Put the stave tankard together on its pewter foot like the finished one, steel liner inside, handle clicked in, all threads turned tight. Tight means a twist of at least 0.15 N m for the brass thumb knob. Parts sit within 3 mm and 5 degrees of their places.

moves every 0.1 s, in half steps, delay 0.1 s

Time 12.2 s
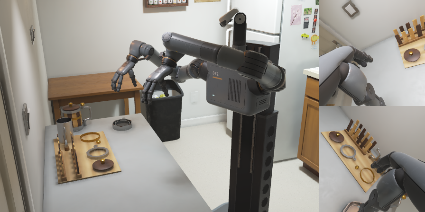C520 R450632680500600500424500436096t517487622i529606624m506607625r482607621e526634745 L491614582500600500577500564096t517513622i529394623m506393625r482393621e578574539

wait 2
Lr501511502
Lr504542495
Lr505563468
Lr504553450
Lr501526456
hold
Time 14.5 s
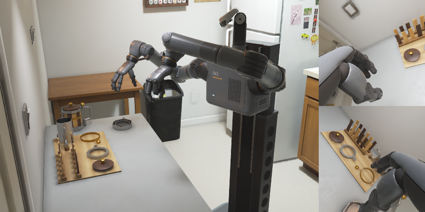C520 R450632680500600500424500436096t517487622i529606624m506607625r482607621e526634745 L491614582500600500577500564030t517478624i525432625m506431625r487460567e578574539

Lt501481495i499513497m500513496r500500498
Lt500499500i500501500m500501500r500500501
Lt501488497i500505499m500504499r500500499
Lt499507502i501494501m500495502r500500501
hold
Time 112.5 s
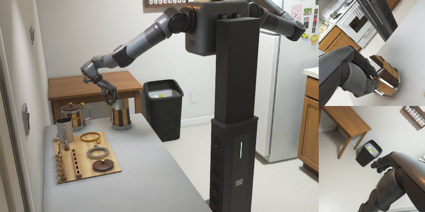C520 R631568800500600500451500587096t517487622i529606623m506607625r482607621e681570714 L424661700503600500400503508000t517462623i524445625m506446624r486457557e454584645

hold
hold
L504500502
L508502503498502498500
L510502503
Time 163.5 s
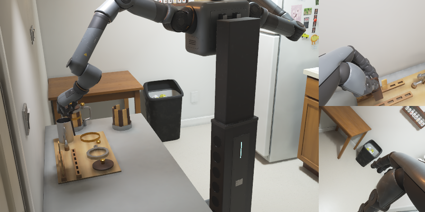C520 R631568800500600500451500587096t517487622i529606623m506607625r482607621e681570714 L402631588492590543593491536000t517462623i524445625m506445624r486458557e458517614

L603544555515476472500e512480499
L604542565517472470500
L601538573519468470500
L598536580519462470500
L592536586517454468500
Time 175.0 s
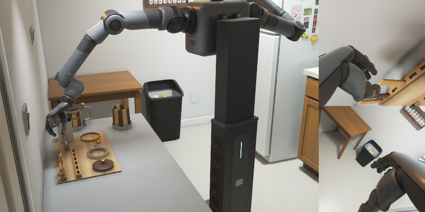C520 R631568800500600500451500587096t517487622i529606623m506607625r482607621e681570714 L379660594514591461594500533021t517472624i525434625m506435624r487459566e446544626

hold
hold
hold
hold
hold
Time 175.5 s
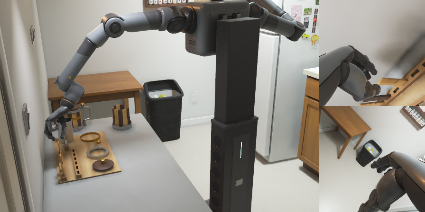C520 R631568800500600500451500587096t517487622i529606623m506607625r482607621e681570714 L379661593513591460595500532021t517472624i525434625m506435624r487459566e446546626

L498516500
L498532500500502500500t500497500i500503500m500502501
L500536500t500498500i500501500m500500501
L500528500t501493498i500504499m500503499r500500499
L502516500t500499500i500501500m500501500r500500501
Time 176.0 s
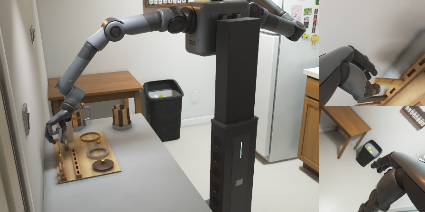C520 R631568800500600500451500587096t517487622i529606623m506607625r482607621e681570714 L379668593513591460595500532017t517469623i525436625m506436625r487459566e446552628

Lt501494499i500504499m500504499r500500499
Lt501491497i500505498m500505498r500500497
Lt500498500i500503500m500504500r500500501
L498500500t499500501i500502501m500503501r500500501
Lt499503502m500502501r500500502
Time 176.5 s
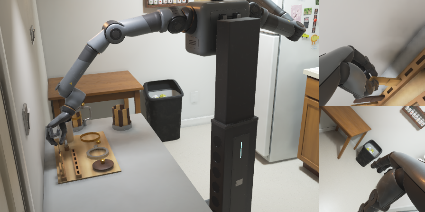C520 R631568800500600500451500587096t517487622i529606623m506607625r482607621e681570714 L379669593513591460595500532006t517464622i525441624m506441624r487460566e446553628

Lt499499501i500503500m500504500
Lt500497500i500505500m500505500
Lt500496500
Lt500501500i500505500m500500501
Lt501495499i500501499m500502499
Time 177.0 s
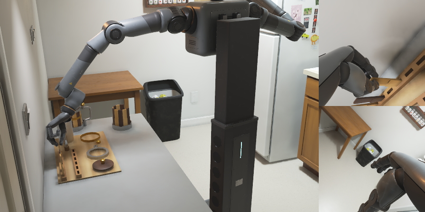C520 R631568800500600500451500587096t517487622i529606623m506607625r482607621e681570714 L379669593513591460595500532003t516464624i524445625m506445625r487460566e446553628

L500500500t501489496i500504498m500504497r500500497
Lt502483494i500505497m500507496
Li499507497r500500497
Lm500507497r500500497
Lr500500497
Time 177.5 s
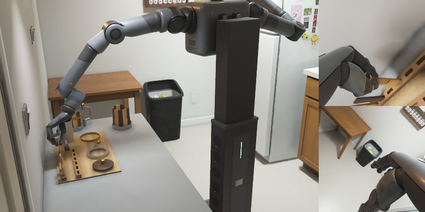C520 R631568800500600500451500587096t517487622i529606623m506607625r482607621e681570714 L379669593513591460595500532000t517462623i524445624m506445624r487459563e446553628

Lr500500497
hold
Lr500499497
hold
hold
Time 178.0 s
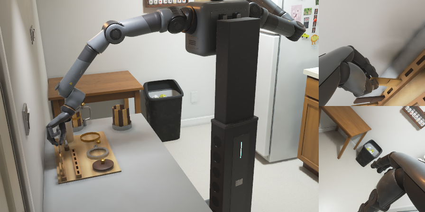C520 R631568800500600500451500587096t517487622i529606623m506607625r482607621e681570714 L379669593513591460595500532000t517462623i524445624m506446624r487459559e446553628

L500478500r500499498
L500452500
L502426502
L505410508500498500500
L510400517500496500500
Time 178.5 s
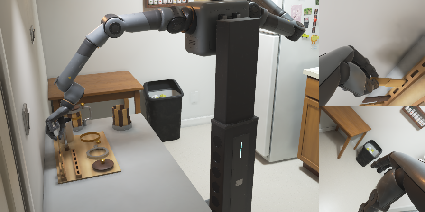C520 R631568800500600500451500587096t517487622i529606623m506607625r482607621e681570714 L379657593513591460595501532000t517462623i524445624m506446624r486458557e448538623

L517400528500496498500
L525408547500492498500
L536422566500488500500
L546446589500486500500
L554470605500484498500
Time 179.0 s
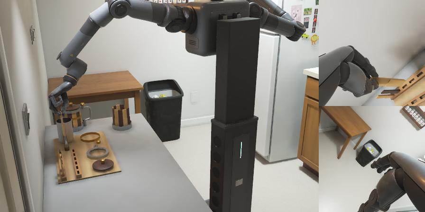C520 R631568800500600500451500587096t517487622i529606623m506607625r482607621e681570714 L388632609515591462592501540000t517462623i524445624m506446624r486458557e457520614

L557488612498482498500
L557498612498482500500
L559504612500482500500
L561504612500484498500
L561502612498484498500
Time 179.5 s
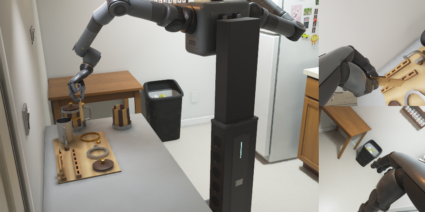C520 R631568800500600500451500587096t517487622i529606623m506607625r482607621e681570714 L402630636520591464585502553000t517462623i524445624m506446624r486458557e453523619

L561500610498482500500
L559500610500482500500e468528558
L559500610500482500500
L557498612500484500500
L559502610500484498500
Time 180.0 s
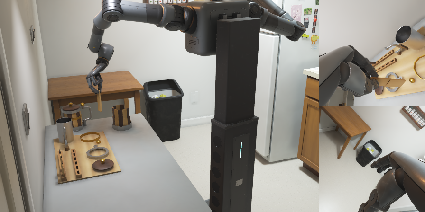C520 R631568800500600500451500587096t517487622i529606623m506607625r482607621e681570714 L419630667526591467575503566000t517462623i524445624m506446624r486458557e445531635

L559500610500482500500
L558500608500482500500
L558504608500484500500
L558510608500484500500
L553524599500484500500
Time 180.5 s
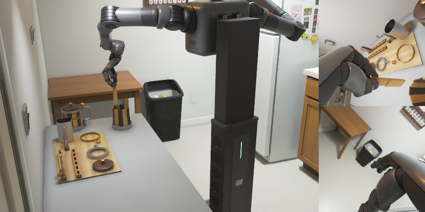C520 R631568800500600500451500587096t517487622i529606623m506607625r482607621e681570714 L436630697531591472564503577000t517462623i524445624m506446624r486458557e442543658

L546542585500486500500
L531568557500492500500
L517586530500496500500
L505592509
L500588500
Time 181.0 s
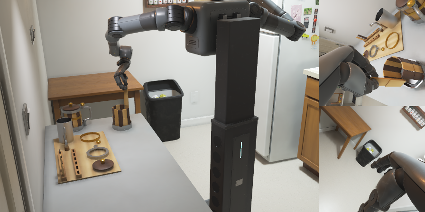C520 R631568800500600500451500587096t517487622i529606623m506607625r482607621e681570714 L445650714533590473556504583000t517462623i524445624m506446624r486458557e447558675

L500570496
L500548498
L500524500
hold
Li499508497m500506498r500499500
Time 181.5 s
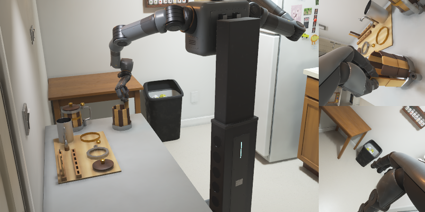C520 R631568800500600500451500587096t517487622i529606623m506607625r482607621e681570714 L445661714533591474556503583000t517462623i524445624m506446624r486458557e450565678

hold
hold
L498500496502502500500
L497502492502502498500
L497502488502502496500
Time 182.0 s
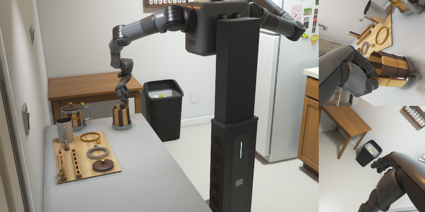C520 R631568800500600500451500587096t517487622i529606623m506607625r482607621e681570714 L445661714533591474557502582000t517462623i524445624m506446625r486457557e449564677

L495504491502502498500
L495506492
L495508494
L498510496
L500510500
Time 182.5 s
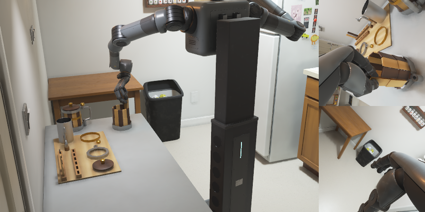C520 R631568800500600500451500587096t517487622i529606623m506607625r482607621e681570714 L444663711534591475558501582000t517462623i524445624m506446625r486457557e449565676

L500506502
L500504502
L502506500
L502510500
L500500500
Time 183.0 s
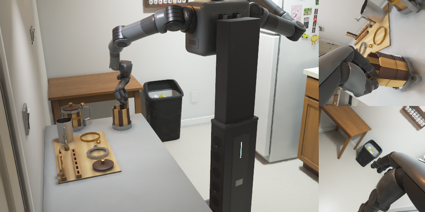C520 R631568800500600500451500587096t517487622i529606623m506607625r482607621e681570714 L444664712534591475558501582000t516461623i524445624m506446625r486457557e450566677

hold
hold
hold
hold
hold
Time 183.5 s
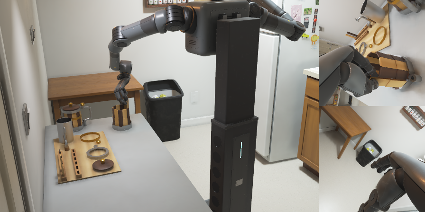C520 R631568800500600500451500587096t517487622i529606623m506607625r482607621e681570714 L444664712534591475558501582000t516461623i524445624m506445625r486457557e450565677

L502490500
L502482502
L505484509
L510492515
L507496511
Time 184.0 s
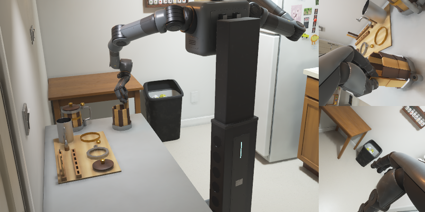C520 R631568800500600500451500587096t517487622i529606623m506607625r482607621e681570714 L445661713534591475558501582000t516461623i524445624m506445625r486457557e449564677

L502498504
hold
hold
L500500498498500500500
L498502496496500500500
